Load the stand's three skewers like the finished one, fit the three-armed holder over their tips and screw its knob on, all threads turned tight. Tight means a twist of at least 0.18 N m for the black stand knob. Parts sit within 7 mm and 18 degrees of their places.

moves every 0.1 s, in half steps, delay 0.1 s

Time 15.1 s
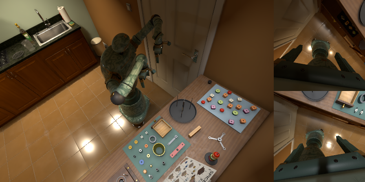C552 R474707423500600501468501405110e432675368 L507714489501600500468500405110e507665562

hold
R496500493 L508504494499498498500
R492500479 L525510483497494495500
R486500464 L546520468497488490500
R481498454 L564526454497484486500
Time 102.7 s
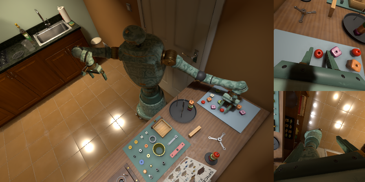C552 R388687426501600500405501532110e343656478 L616774380446571455435498576041e585738444

L501506502
L500500500500500500497
hold
L500500500500500500497
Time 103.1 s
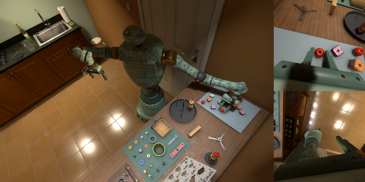C552 R388687426501600500405501532110e343656478 L616776380446571455435498576035e585738443

hold
L500498500500500500497
L500498500
L500498500500500500497
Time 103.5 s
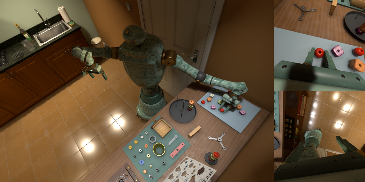C552 R388687426501600500405501532110e343656478 L616777380446571456435498576031e585738443

hold
hold
L499476503
L496452502
L484426504500498500500
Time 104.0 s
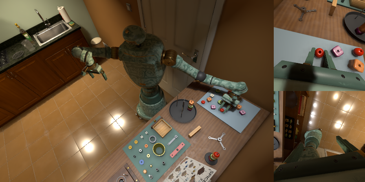C552 R388687426501600500405501532110e343656478 L616775380446571455435498576029e585738443

L464414505500496500500e506502542
L436416510499494503500e496514554
L414426512497494504500
L404434515497496504500
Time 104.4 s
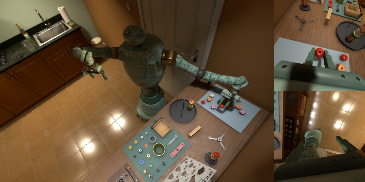C552 R388687426501600500405501532110e343656478 L609759380448572454432499574029e586738452

L401436517497498504500
L399438518498498505500e490508543
L400440519e490508534
L400442519499498503500
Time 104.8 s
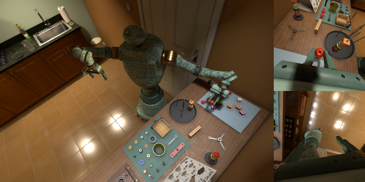C552 R388687426501600500405501532110e343656478 L590745383449570451430499571029e584741463

L402444518
L402446518501498502500
L408452517503498501500e510488506
L429464514502498499500
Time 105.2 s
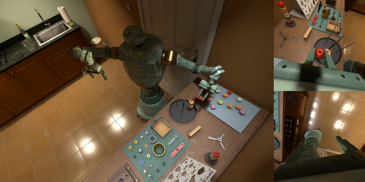C552 R388687426501600500405501532110e343656478 L569733387450570449428499569029e584740469

L451476509502500499500
L476488505502500499500
L490494503
hold
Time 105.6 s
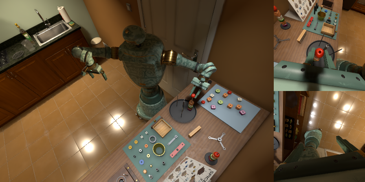C552 R388687426501600500405501532110e343656478 L558728389452572450427499569029e586737469

hold
hold
L500510500
L501518502
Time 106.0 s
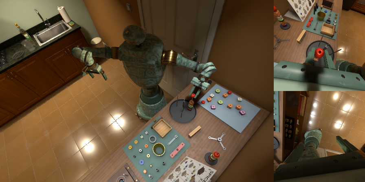C552 R388687426501600500405501532110e343656478 L558727389452572450427499569029e586737469

L501522502
L501524502
L500532500
L500542500
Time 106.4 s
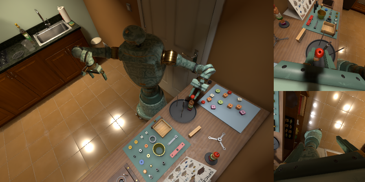C552 R388687426501600500405501532110e343656478 L558733389451572450427499569029e583740470

L501550502e459538507
L501554502
L500544500
L500530500500500500514
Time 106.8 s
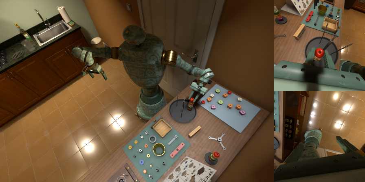C552 R388687426501600500405501532110e343656478 L558743389451572450427498569029e575748472

L501514502
L501504502
hold
L500500500
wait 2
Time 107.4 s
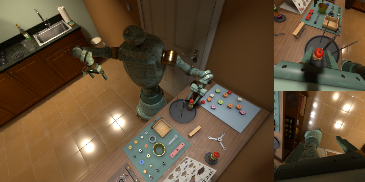C552 R388687426501600500405501532110e343656478 L558746389451572450428499569043e572750473

L510484511
L522466520500498500500
L542456526500494500500
L563460522500486500500e525472519
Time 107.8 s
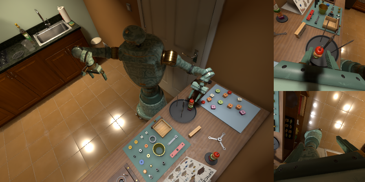C552 R388687426501600500405501532110e343656478 L561742392452572450427499568043e575747475

L585482504500476500500e511488504
L601506482502468499500e500504487
L610522469502462499500
L613528465501460497500
